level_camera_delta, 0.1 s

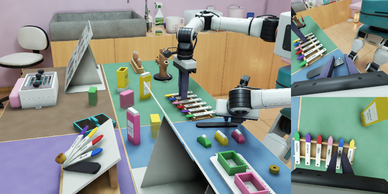R 157 497 1166, 0 100 0, -31 0 95, 17. L 315 493 940, 21 61 76, 96 0 -27, 40. Base. Camera 1342, 0 40 92, 100 1 0

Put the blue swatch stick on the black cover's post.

R500500500500500500483 L498488495500500500506 B500500500
